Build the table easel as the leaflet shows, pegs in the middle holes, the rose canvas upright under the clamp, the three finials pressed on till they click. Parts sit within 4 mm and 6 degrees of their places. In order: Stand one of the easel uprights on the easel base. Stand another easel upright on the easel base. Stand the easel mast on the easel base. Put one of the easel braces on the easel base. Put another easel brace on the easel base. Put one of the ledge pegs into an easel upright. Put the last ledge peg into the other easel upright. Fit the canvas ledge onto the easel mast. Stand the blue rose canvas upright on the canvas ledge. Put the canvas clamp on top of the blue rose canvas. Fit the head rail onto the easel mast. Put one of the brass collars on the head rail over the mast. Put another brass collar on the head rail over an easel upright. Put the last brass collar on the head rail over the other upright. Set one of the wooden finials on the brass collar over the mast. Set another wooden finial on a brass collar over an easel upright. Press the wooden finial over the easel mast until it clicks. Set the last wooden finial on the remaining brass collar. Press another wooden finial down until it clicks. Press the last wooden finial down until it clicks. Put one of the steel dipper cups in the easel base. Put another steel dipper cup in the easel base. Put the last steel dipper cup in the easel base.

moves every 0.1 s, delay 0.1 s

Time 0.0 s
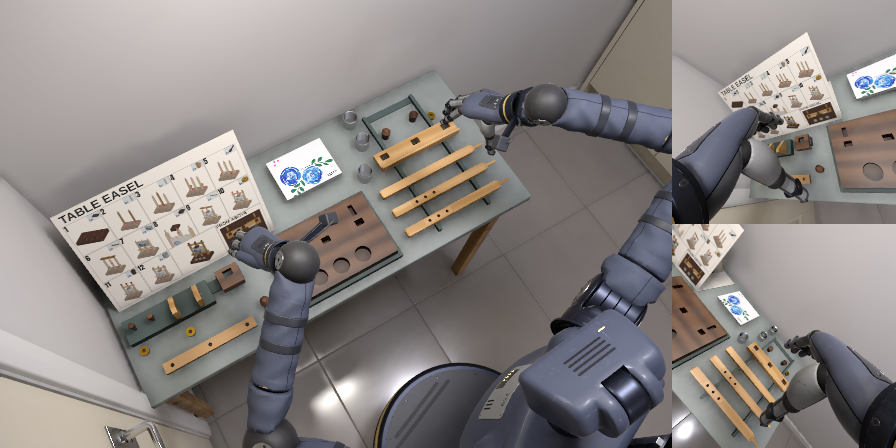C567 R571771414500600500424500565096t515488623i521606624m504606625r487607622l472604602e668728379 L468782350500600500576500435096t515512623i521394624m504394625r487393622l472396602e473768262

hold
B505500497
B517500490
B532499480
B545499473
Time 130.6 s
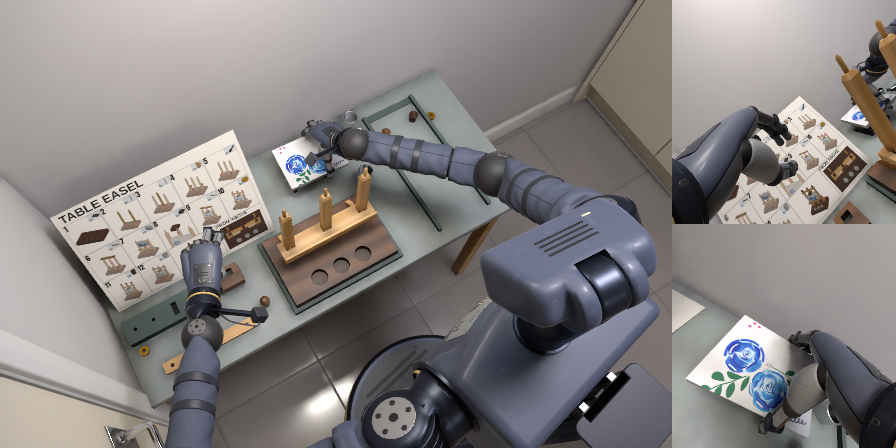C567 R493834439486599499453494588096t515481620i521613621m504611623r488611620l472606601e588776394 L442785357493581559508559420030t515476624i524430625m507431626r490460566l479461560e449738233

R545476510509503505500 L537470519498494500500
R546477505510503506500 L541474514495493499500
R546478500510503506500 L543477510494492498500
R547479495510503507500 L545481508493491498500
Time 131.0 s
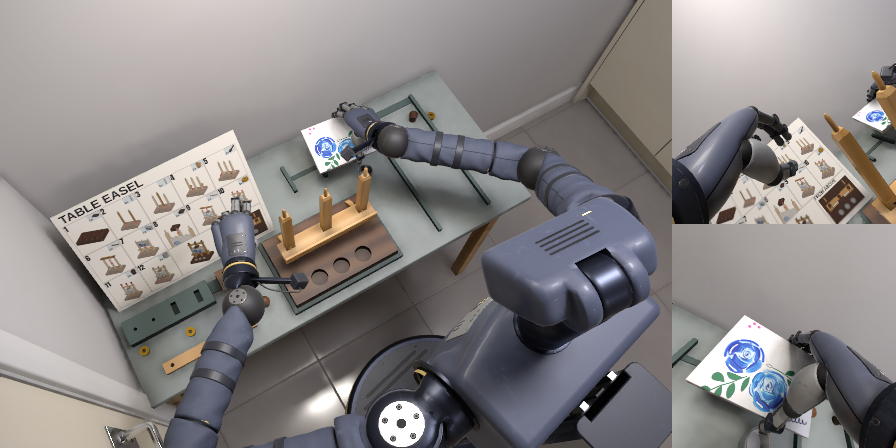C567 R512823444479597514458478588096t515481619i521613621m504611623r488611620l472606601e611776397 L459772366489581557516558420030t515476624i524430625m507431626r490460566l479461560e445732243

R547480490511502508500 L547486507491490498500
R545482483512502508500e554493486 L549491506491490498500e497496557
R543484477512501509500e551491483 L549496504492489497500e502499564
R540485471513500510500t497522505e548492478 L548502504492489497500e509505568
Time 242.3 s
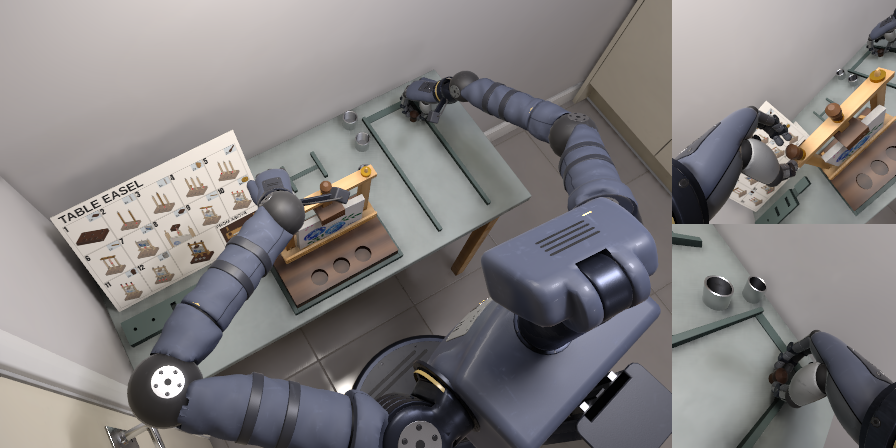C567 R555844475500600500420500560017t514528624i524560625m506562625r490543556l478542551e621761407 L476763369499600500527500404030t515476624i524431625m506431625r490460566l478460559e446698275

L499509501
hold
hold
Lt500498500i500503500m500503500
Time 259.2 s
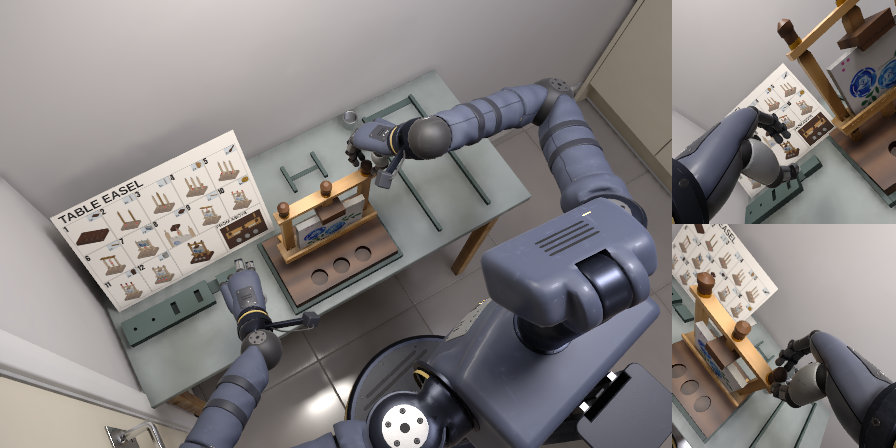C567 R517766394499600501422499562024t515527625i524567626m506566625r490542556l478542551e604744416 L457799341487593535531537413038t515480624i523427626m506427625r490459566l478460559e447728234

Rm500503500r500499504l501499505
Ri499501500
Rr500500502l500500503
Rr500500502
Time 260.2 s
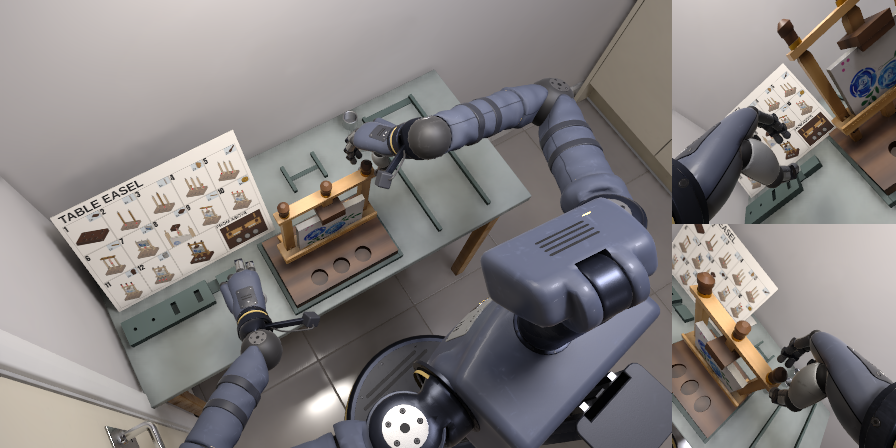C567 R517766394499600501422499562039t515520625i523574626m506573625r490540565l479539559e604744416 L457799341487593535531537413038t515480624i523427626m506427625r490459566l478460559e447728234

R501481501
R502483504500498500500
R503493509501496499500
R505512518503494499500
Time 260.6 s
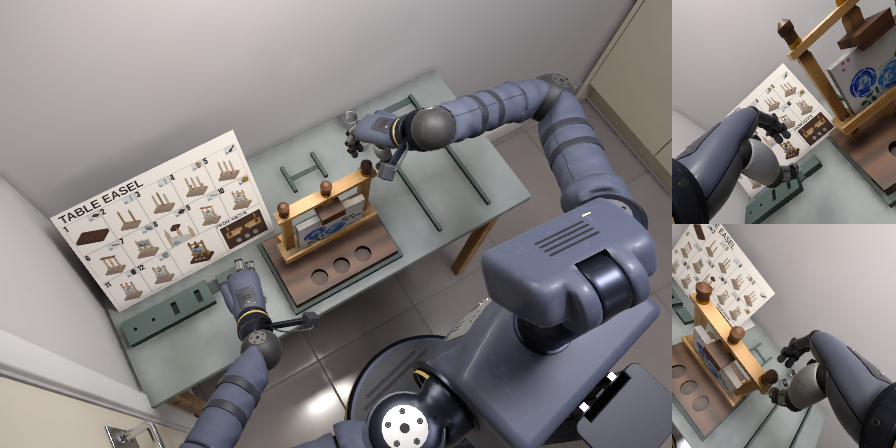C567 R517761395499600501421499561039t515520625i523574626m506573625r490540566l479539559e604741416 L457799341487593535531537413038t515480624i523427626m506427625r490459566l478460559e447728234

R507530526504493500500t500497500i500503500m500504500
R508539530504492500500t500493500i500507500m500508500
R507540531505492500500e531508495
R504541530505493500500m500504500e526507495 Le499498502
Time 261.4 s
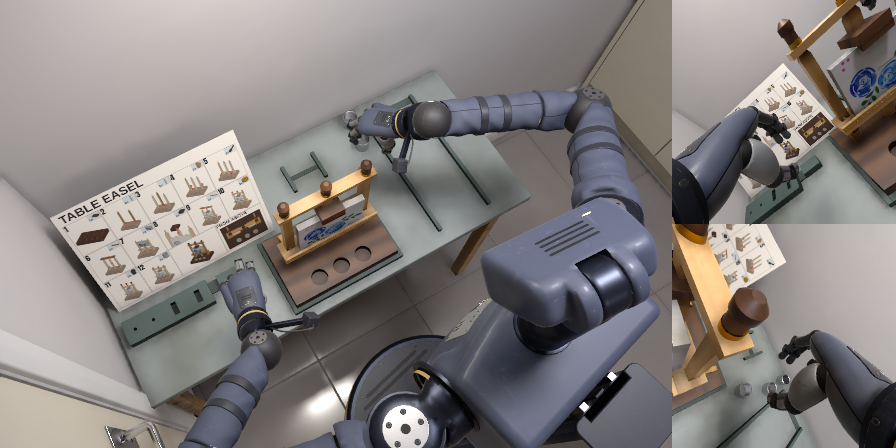C567 R521792421500599515409494541053t515513625i523580626m506581625r490540566l479539559e624748413 L457799341487593535531537413038t515480624i523427626m506427625r490459566l478460559e447727235

R499540532507494499500
R498540532508494498500
R497539532508495498500
R497539532508495496500
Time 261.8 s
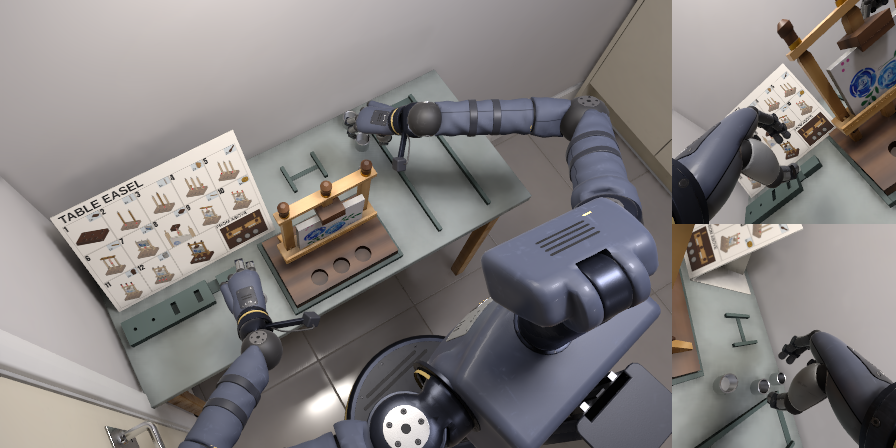C567 R521809436501597526406492532053t515513625i523581626m506581625r490540566l479539559e624752411 L457799341487593535531537413038t515480624i523427626m506427625r490459566l478460559e447727235

R496538532509494495500e482508499
R497538528508495495500e480508499
R497534524507496494500
R498528516506497495500
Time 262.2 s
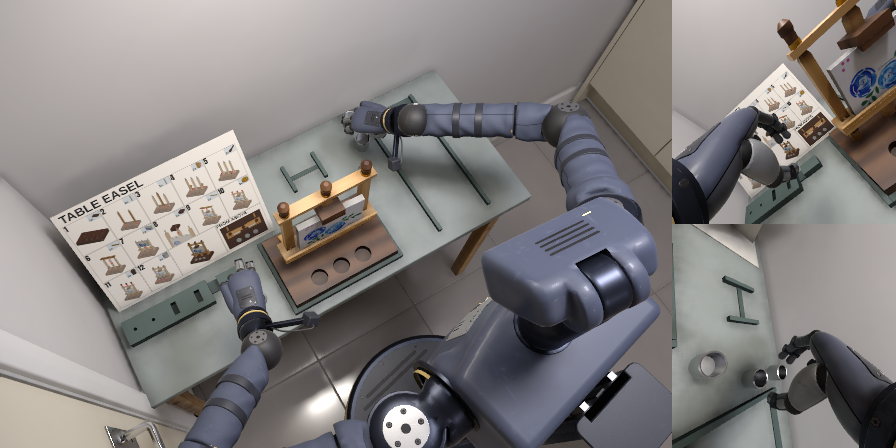C567 R521826449506593537403497524053t515513625i523580626m506581625r490540566l479539559e617756410 L457799341487593535531537413038t515480624i523427626m506427625r490459566l478460559e447727235

R498520509504498497500
R499511503
hold
hold
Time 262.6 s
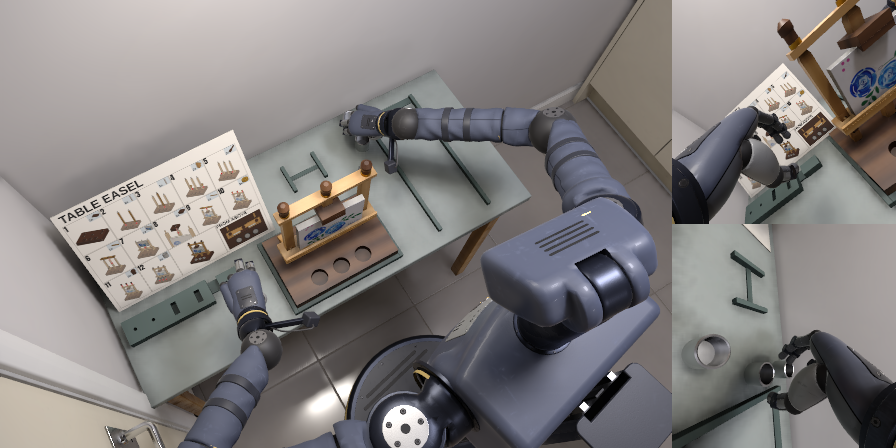C567 R520833453509591541402500521053t515513625i523581626m506581625r490540566l479539559e611759409 L457799341487593535531537413038t515480624i523427626m506427625r490459566l478460559e447727235

hold
R500500500
R500505500
R500512499
R499517499
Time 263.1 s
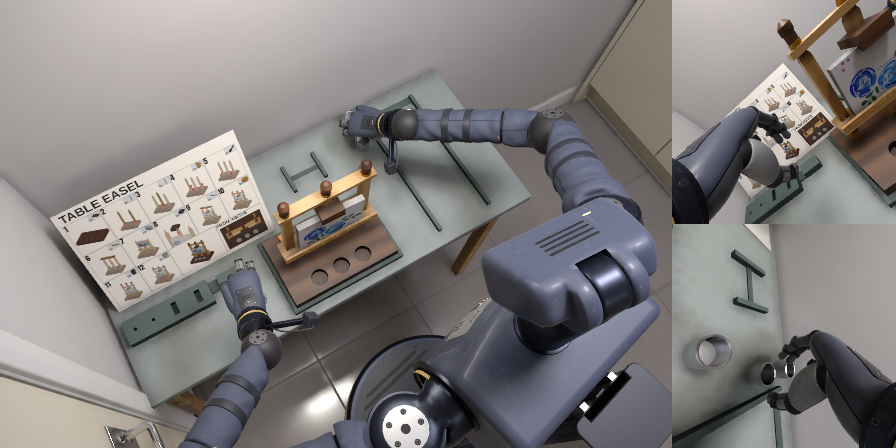C567 R520835453509591541402500521053t515513625i523581626m506581625r490540566l479539559e611760409 L457799341487593535531537413038t515480624i523427626m506427625r490459566l478460559e447727235

R500518499
R499513499
R500505500
hold
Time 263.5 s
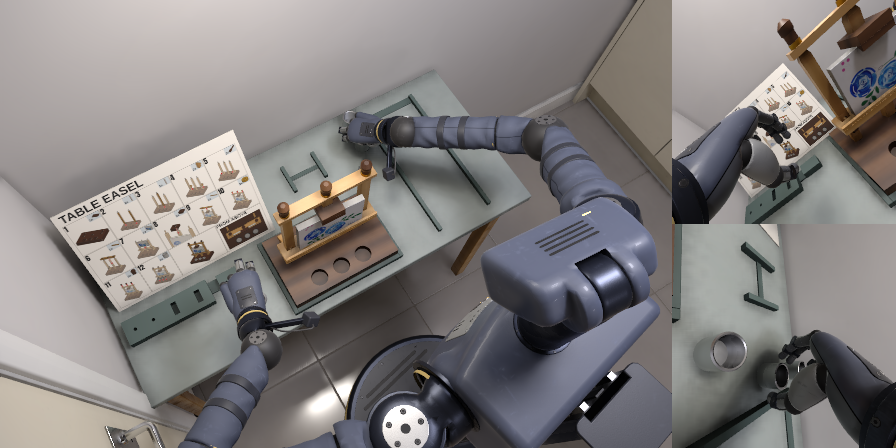C567 R520841453509591541402500521053t515513625i523581626m506581625r490540566l479539559e608763407 L457799341487593535531537413038t515480624i523427626m506427625r490459566l478460559e447727235

Rt500506500i500496500m500496500
Ri500495500m500495500
Rt500506500i500495500m500495500
Rt500505500i500494500m500495500
Rt500504500i500494500m500495500
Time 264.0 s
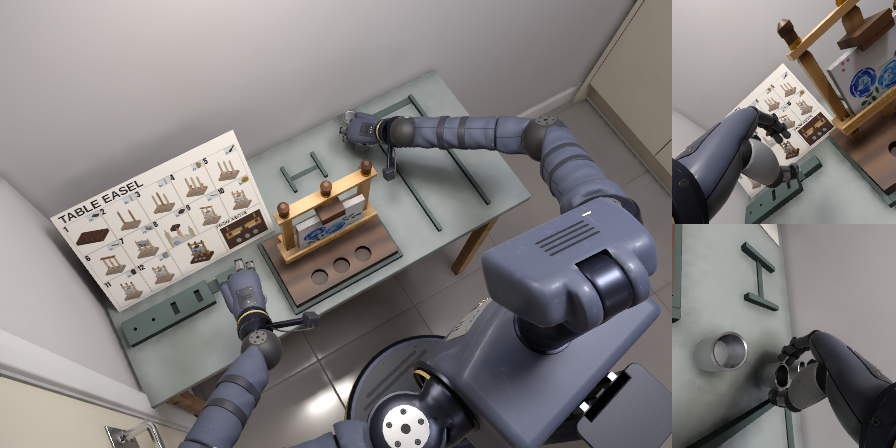C567 R520841453509591541402500521043t515518625i523576626m506576625r490540566l479539559e608763407 L457799341487593535531537413038t515480624i523427626m506427625r490459566l478460559e447727235

Rt500504500i500493500m500495500
Rt500501500i500498500m500495500
Rm500495500
Rt501506499i500495499m500498499
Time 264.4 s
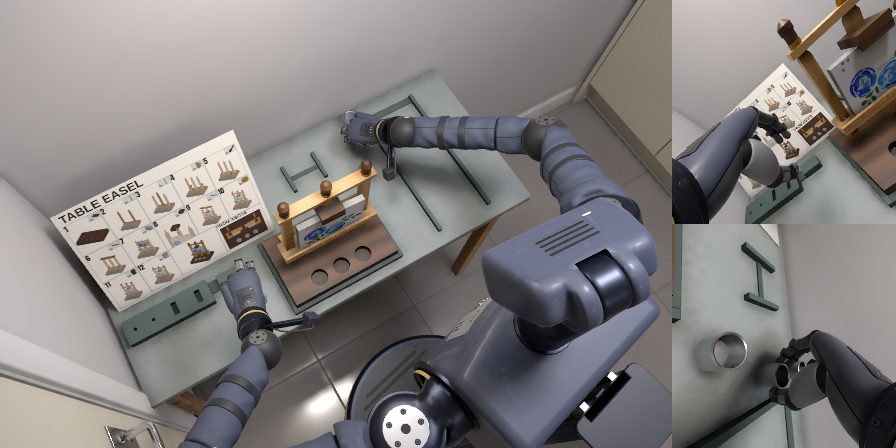C567 R520841453509591541402500521036t515521625i524571626m506571625r490540566l479539559e608763407 L457799341487593535531537413038t515480624i523427626m506427625r490459566l478460559e447727235

Rt501515497i499491498m500496498r500500498l500500498
Rt502519496i499490498m500494498r500500497
Rm500494498l501500497
Ri499489498m500493498r500500497
Rt502518496r500500497l501501498
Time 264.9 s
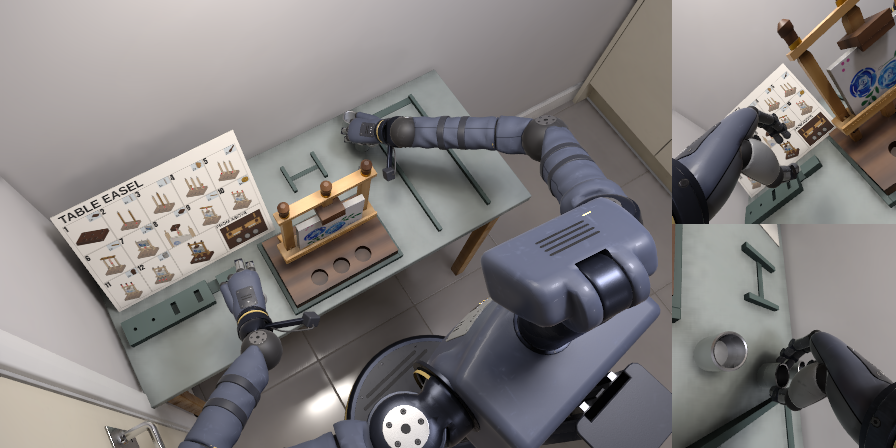C567 R520841453509591541402500521033t515522625i524570626m506570625r490540563l479539557e608763407 L457799341487593535531537413038t515480624i523427626m506427625r490459566l478460559e447727235

Ri499489497m500492497l500500498
Rt502519495r500500497l500500498
Ri498489497l500500498
R500498500t502520495r500501497l500501498
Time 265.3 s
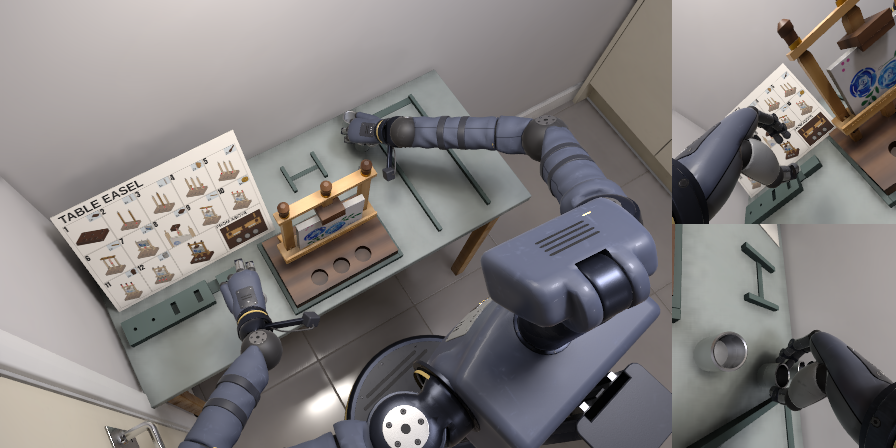C567 R520841453509591541402500521032t515522625i525569626m506570625r490540559l479540554e608763407 L457799341487593535531537413038t515480624i523427626m506427625r490459566l478460559e447727235

R501490499l500501498
R503480495499500501500t502521495m500492497l500501498
R510477484498499502500i498488497r499501499
R517478470497497504500t502522494m499491497l500501499
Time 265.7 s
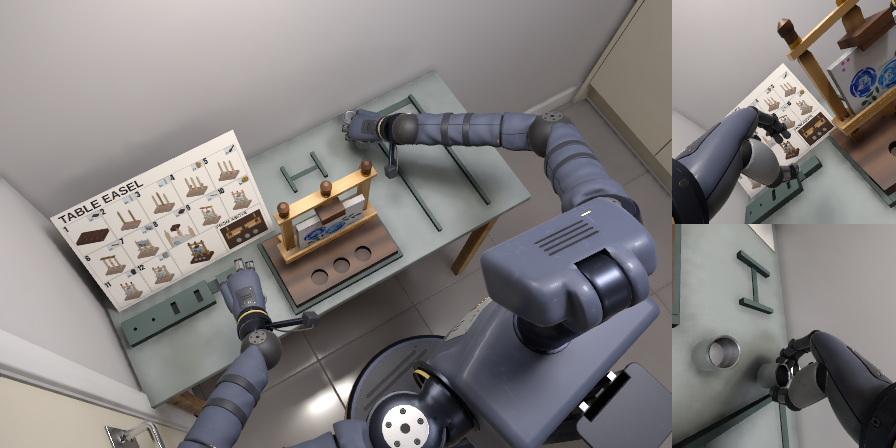C567 R520837452508591541402499521032t515522624i524569626m506570625r491541557l478541552e611761408 L457799341487593535531537413038t515480624i523427626m506427625r490459566l478460559e447727235

R523482461497496505500t502523494r499501499
R525485456497495506500i498487497r500501499e542491496
R523488453497494506500
R522490452497493506500t503523494
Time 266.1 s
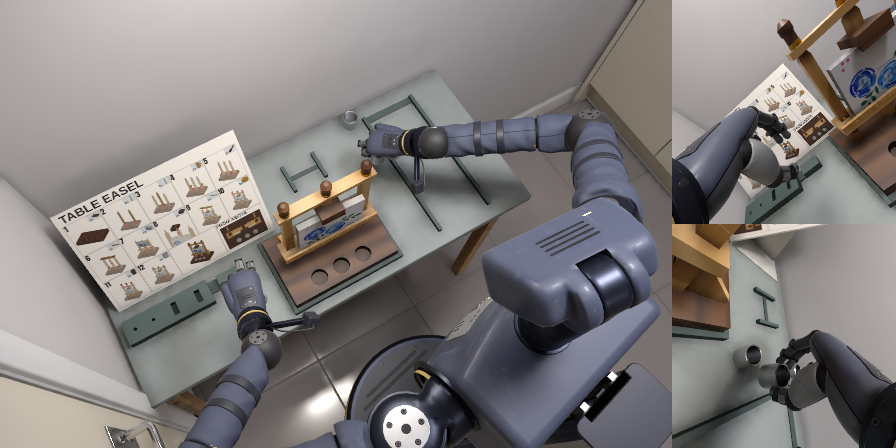C567 R530828433497593537401491515032t515522624i524569626m506570625r490542556l478542551e628758407 L457799341487593535531537413038t515480624i523427626m506427625r490459566l478460559e447727235

R520491451498493506500
R518492451499493505500
R515492449499492505500
R511493449499491505500
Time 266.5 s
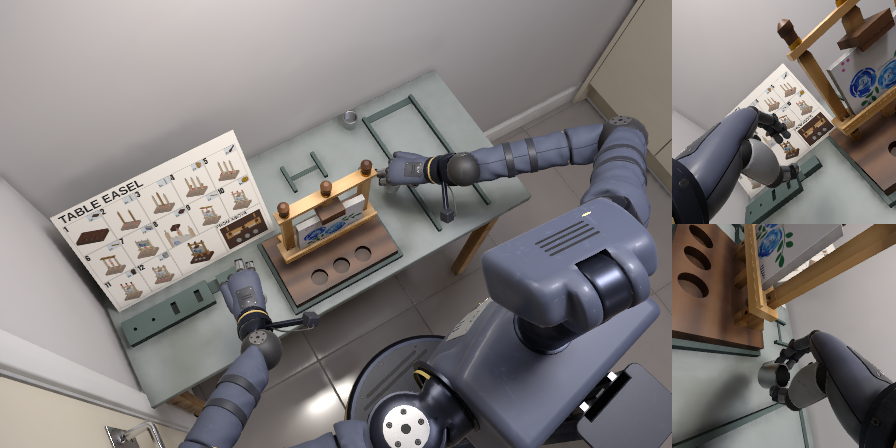C567 R538824411486593534402483504032t515522624i524569626m505570625r490543556l478542551e643756402 L457799341487593535531537413038t515480624i523427626m506427625r490459566l478460559e447727235

R505495448500490504500
R499495448501489503500
R491496449502489502500
R483497451503489501500e482520497
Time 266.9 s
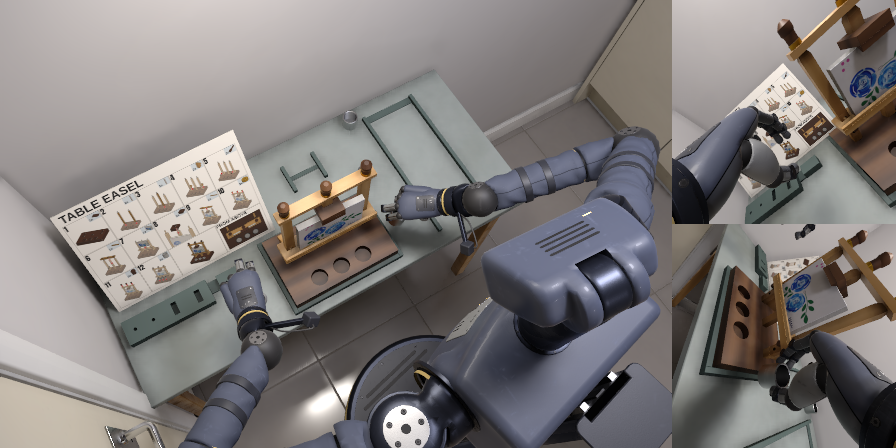C567 R539821388475591532403477488032t515522624i524569626m505570625r490543556l478542551e649758397 L457799341487593535531537413038t515480624i523427626m506427625r490459566l478460559e447727235

R474499455503489499500e469524500
R466501460504489497500e458527501
R460503466504490496500e448527501
R455504472504491495500e442523500
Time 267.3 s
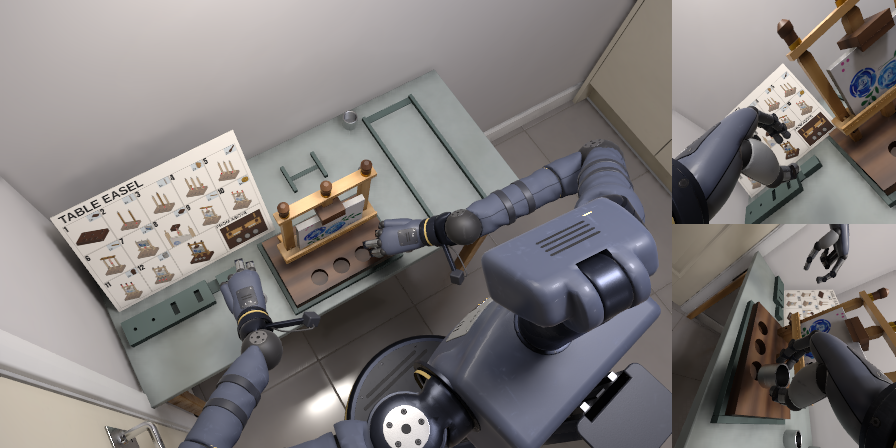C567 R526821369472590533406481471032t515522624i524569626m505570625r490543556l478542551e636769397 L457799341487593535531537413038t515480624i523427626m506427625r490459566l478460559e447727235

R452506477504492494500e437518499
R451507482504494493500e436512497
R453508486504495493500e440506494
R457509489503496494500
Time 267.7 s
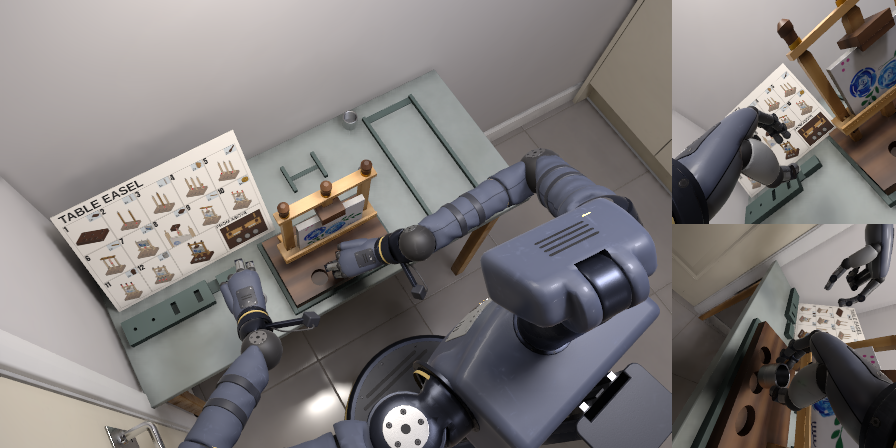C567 R505824360477590536408492461032t515522624i524569626m505570625r490543556l478542551e609777396 L457799341487593535531537413038t515480624i523427626m506427625r490459566l478460559e447727235

R468511493502497495500
R479510497501498497500
R490506499
Rt501523494i498487496m501491497r500501500
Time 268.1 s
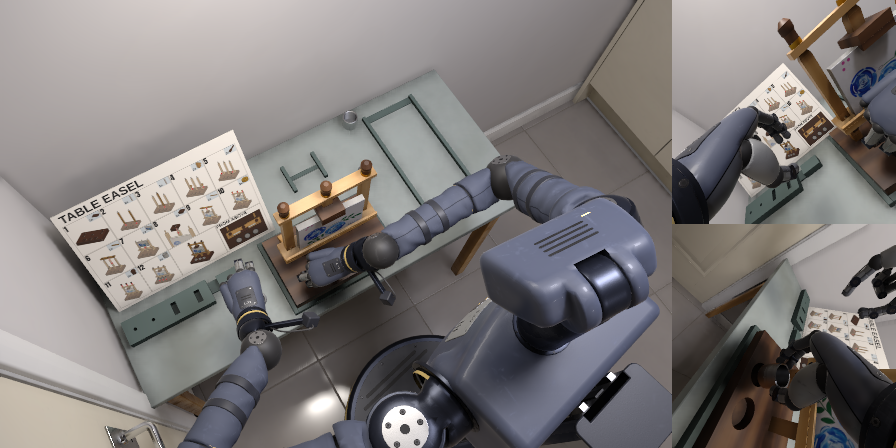C567 R492828357482591538410500457032t515522624i524569626m505570625r490543556l478542551e591778393 L457799341487593535531537413038t515480624i523427626m506427625r490459566l478460559e447727235

hold
hold
R501503500
R502507500
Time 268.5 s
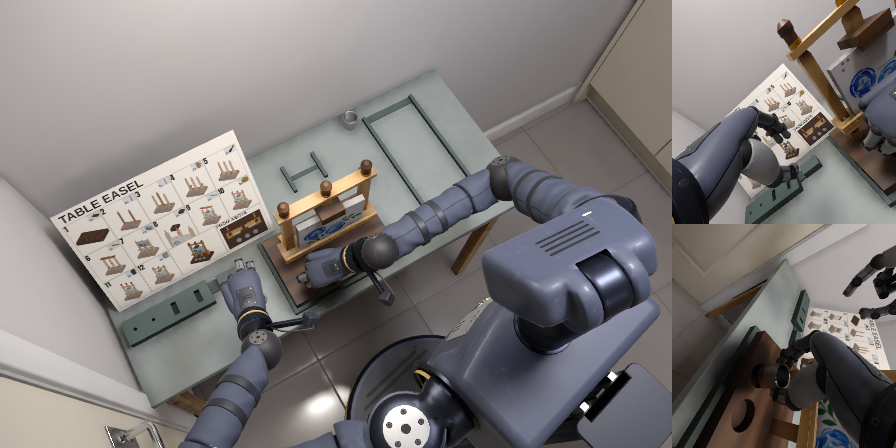C567 R492829357481591538410499457032t514522624i524569626m507570625r490543556l478542551e591778392 L457799341487593535531537413038t515480624i523427626m506427625r490459566l478460559e447727235

R502509500500500499500
R501508500
R500507500
R500508500
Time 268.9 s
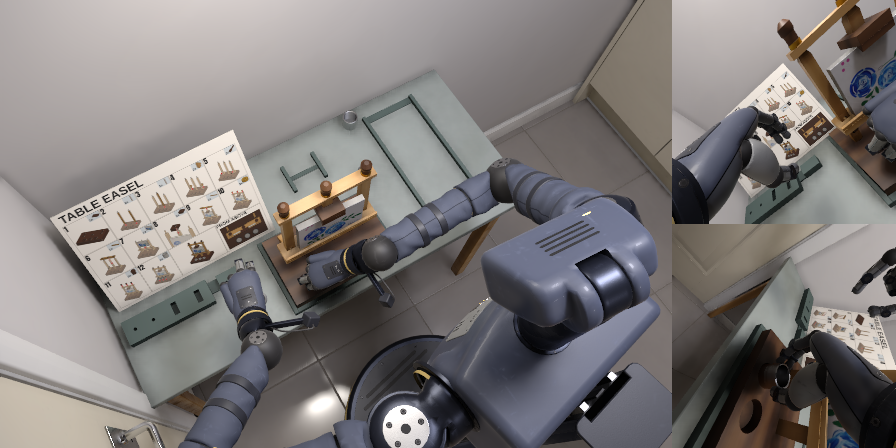C567 R493832357482591538410500457032t514522624i524569626m507570625r490543556l478542551e591779391 L457799341487593535531537413038t515480624i523427626m506427625r490459566l478460559e447727235

R500509500
R500508500t503523494
R500505500
hold
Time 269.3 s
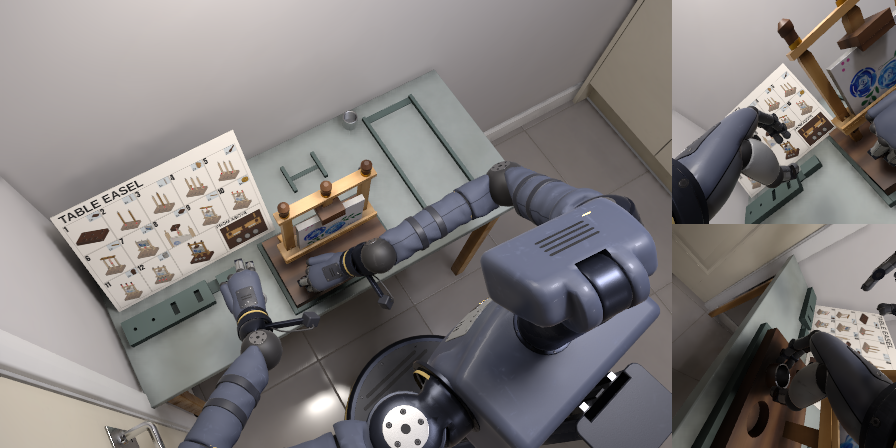C567 R493836357482591538410500457032t514522624i524569626m507570625r490543556l478542551e591780390 L457799341487593535531537413038t515480624i523427626m506427625r490459566l478460559e447727235

hold
Rt502512498i499494499m500495499
Rt499500500i500499500m500499500
Rt500499500i500502500m500502500
Rt500498500i500503500m500503500
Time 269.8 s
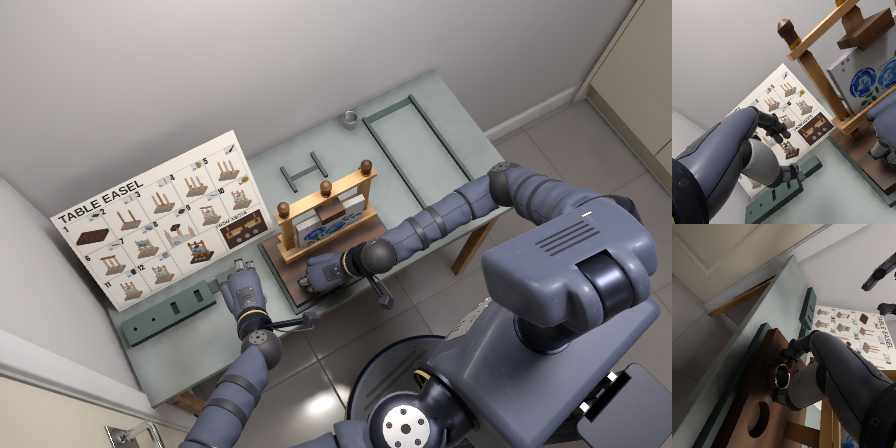C567 R493836357482591537410500457034t514521625i524569626m507570625r490543556l478542551e591780390 L457799341487593535531537413038t515480624i523427626m506427625r490459566l478460559e447727235

Rt500497500i500505500m500504500
Rt500493499i500511500m500508500r500499502l500499501
Rt501494500i500512500r500500504l500500503
Rt501497500i500510500r500499504l500499504
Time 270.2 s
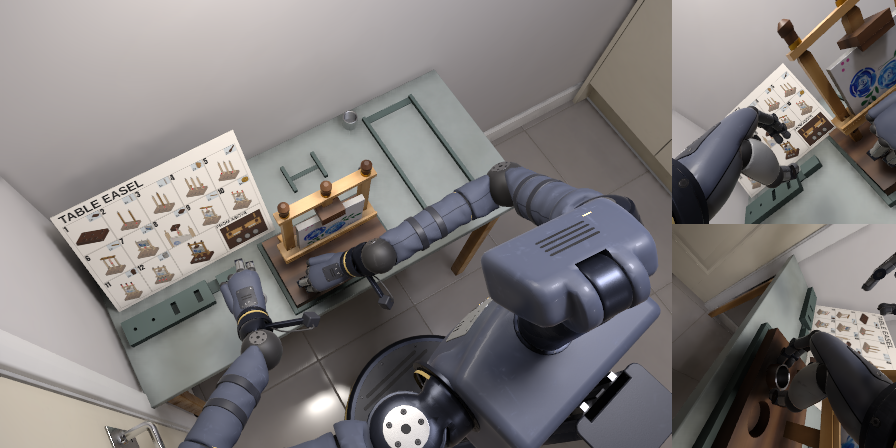C567 R493836357482591537410500457042t514517625i523573625m507575625r490543556l478542551e591781390 L457799341487593535531537413038t515480624i523427626m506427625r490459566l478460559e447727235

Ri501506500r500497504l501497504
Rr500497504l501498505
Rt500501500r500499504
Ri500501500r500501503
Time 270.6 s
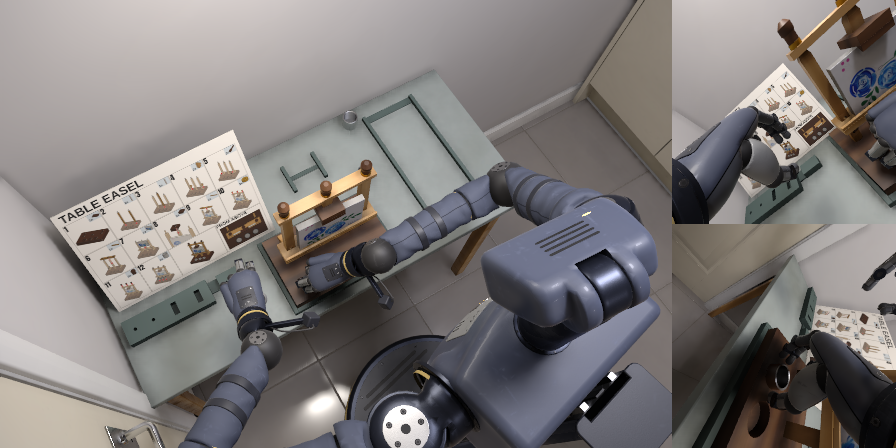C567 R493836357482591538410500457052t515514625i524582625m507579625r490540562l479539556e591781390 L457799341487593535531537413038t515480624i523427626m506427625r490459566l478460559e447727235

Ri501500500r500500502l500500502
Ri500499500r500500502
Ri500498500
R502495498
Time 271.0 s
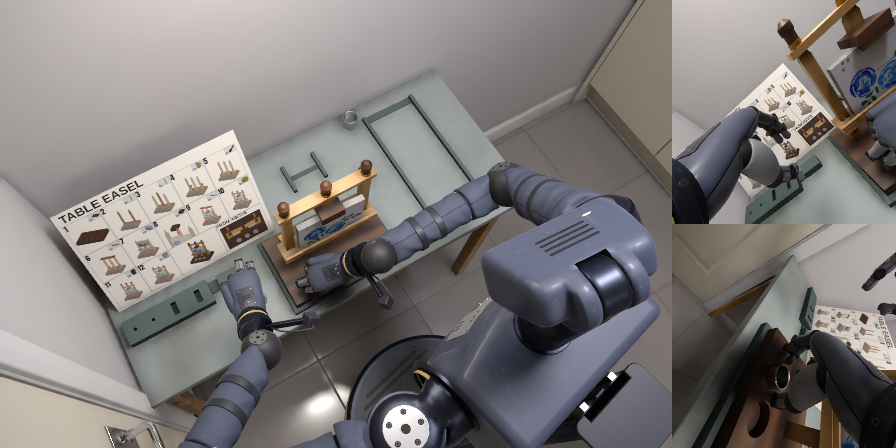C567 R493836357482591538410500457052t515514625i524582625m507579625r490540566l478539560e591781390 L457799341487593535531537413038t515480624i523427626m506427625r490459566l478460559e447727235

R504486495i500498500
R509480488500501501500t500498500m500502500
R518480480499502501500e508503499
R529486482497505502500e520506498
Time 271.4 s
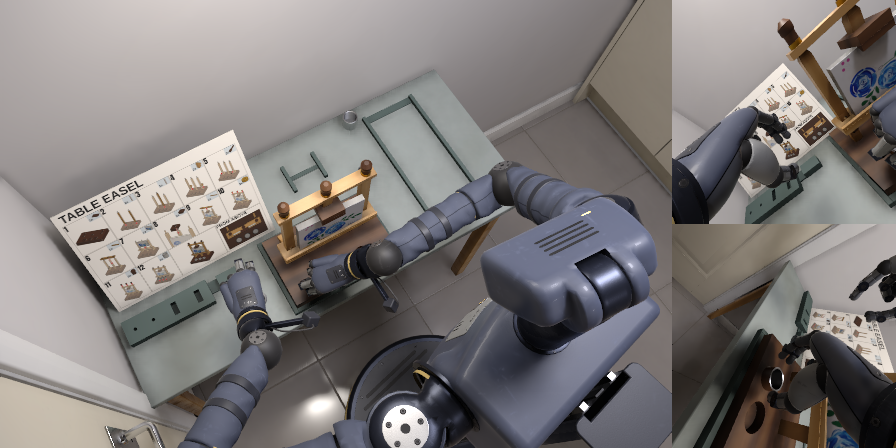C567 R496830353482591537409499458052t515514625i524581625m507580625r490540566l478539560e592780390 L457799341487593535531537413038t515480624i523427626m506427625r490459566l478460559e447727235

R539494495495511504500
R543500507493515505500
R542504514493515505500
R538505518493515505500
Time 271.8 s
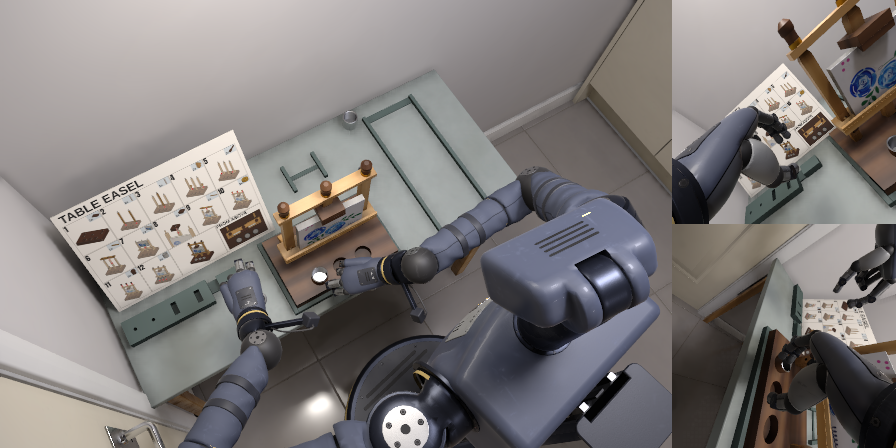C567 R512827352482593532404490474053t515513625i524580625m507581625r490540566l478539560e608784389 L457799341487593535531537413038t515480624i523427626m506427625r490459566l478460559e447727235

R533505520494516506500
R530505522494516506500e542493495
R528505524494516505500e537491496
R525505526495516505500e533491495
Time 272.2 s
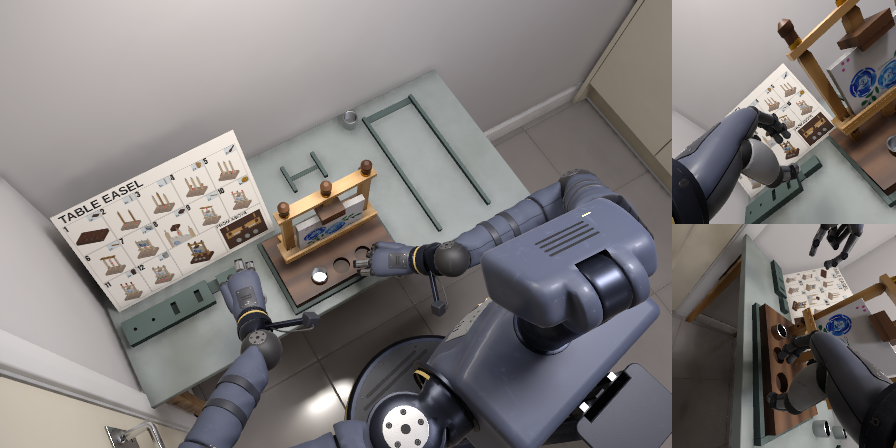C567 R527830361481594527402480499053t515513625i524580625m507581625r490540566l478539560e629782387 L457799341487593535531537413038t515480624i523427626m506427625r490459566l478460559e447727235

R523504527495516505500e529490494
R520503528495516505500e525490495
R517503529495517505500e521492495
R514503530495517505500e517493496
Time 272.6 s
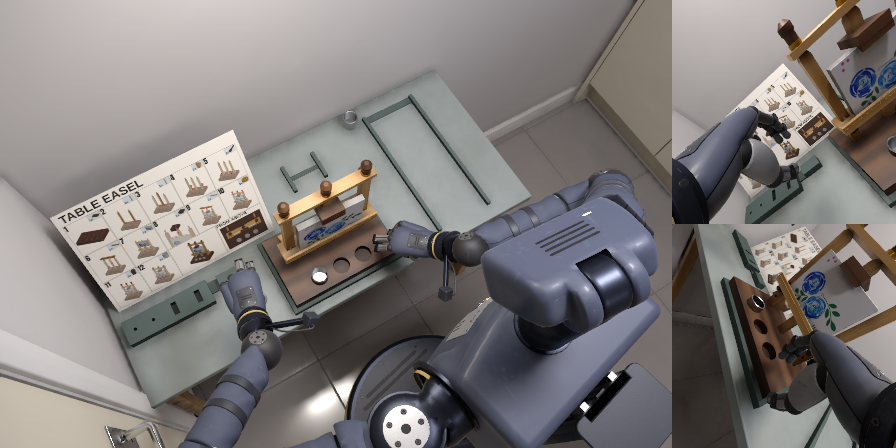C567 R537831373480595524407474525053t515513625i524580625m507581625r490540566l478539560e643778384 L457799341487593535531537413038t515480624i523427626m506427625r490459566l478460559e447727235

R512503532495516505500
R510503533495516505500
R508502534495517505500
R505501534495517505500
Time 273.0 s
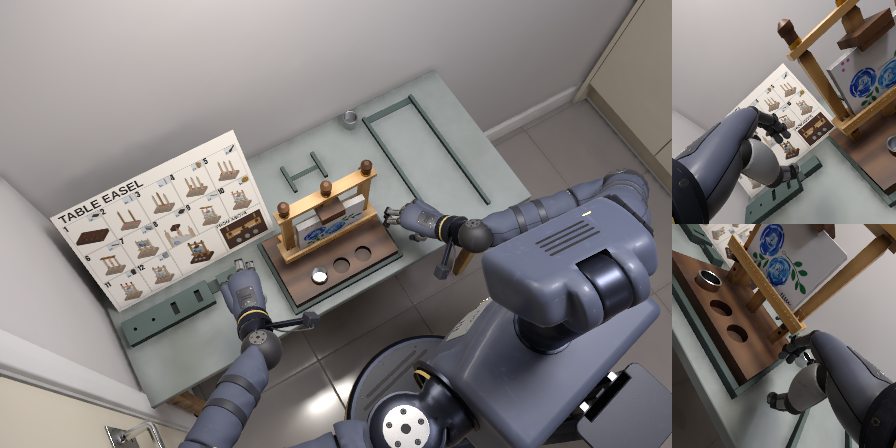C567 R542832387478595522419470550053t515513625i524580625m507581625r490540566l478539560e649775383 L457799341487593535531537413038t515480624i523427626m506427625r490459566l478460559e447727235

R503501535495516505500
R500501535495516505500
R497501536495517505500e492505502
R495500537495517505500
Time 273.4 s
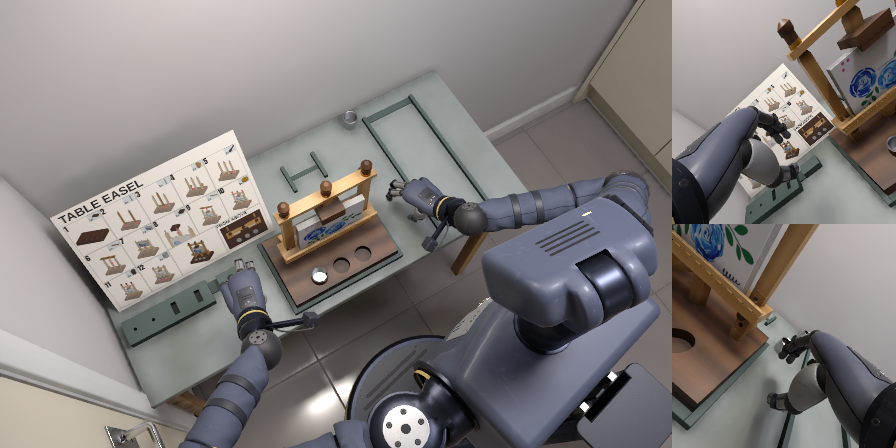C567 R542833403476595520437469571053t515513625i524580625m507581625r490540566l478539560e649775382 L457799341487593535531537413038t515480624i523427626m506427625r490459566l478460559e447727235

R494500537495516505500
R492499538495516505500
R490499538495517505500
R487499538494516505500e476509505
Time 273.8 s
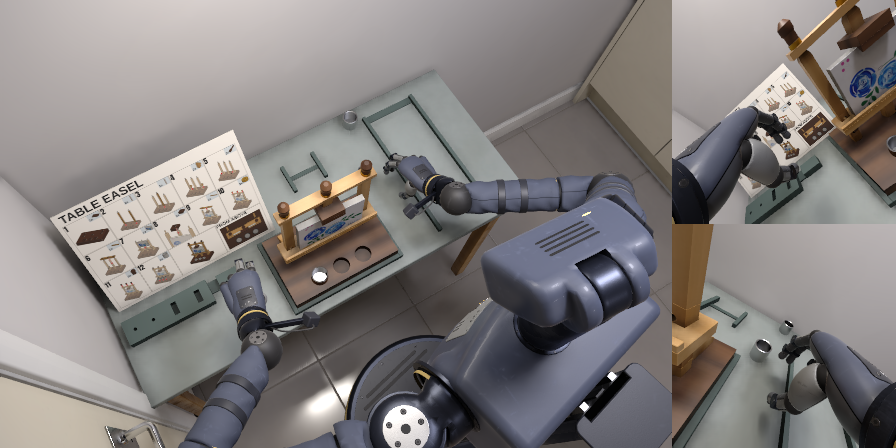C567 R539833420473595518459472587053t515513625i524580625m507581625r490540566l478539560e643778383 L457799341487593535531537413038t515480624i523427626m506427625r490459566l478460559e447727235

R486499539494516505500e473508507
R484499539494516505500e469508506
R483499538494516505500e466508505
R481499539494516505500e463506505
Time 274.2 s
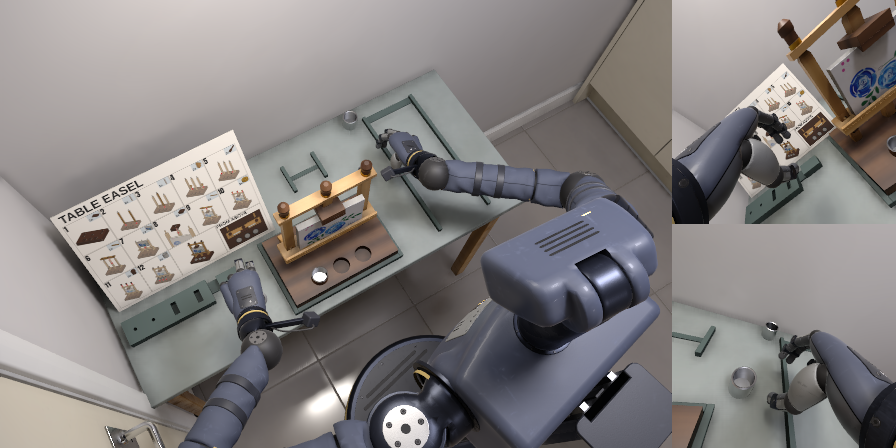C567 R532833437470594516484479596053t515513625i524580625m507581625r490540566l478539560e631782386 L457799341487593535531537413038t515480624i523427626m506427625r490459566l478460559e447727235

R480499539494516505500e460504506
R479499538494516506500e458501507
R478499538494516506500
R478499536494515506500
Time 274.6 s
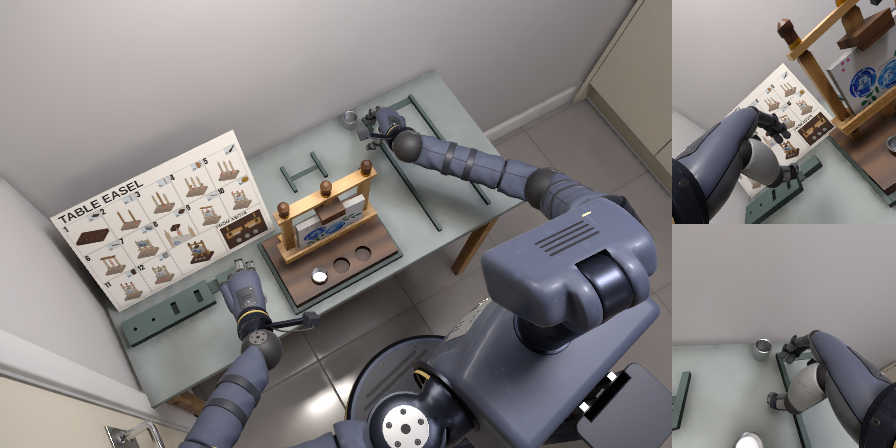C567 R523833454465593514510488599053t515513625i524580625m507581625r490540566l478539560e614784388 L457799341487593535531537413038t515480624i523427626m506427625r490459566l478460559e447727235

R479500533494513505500
R482501526495511505500
R487501519497509504500
R493501512499505502500
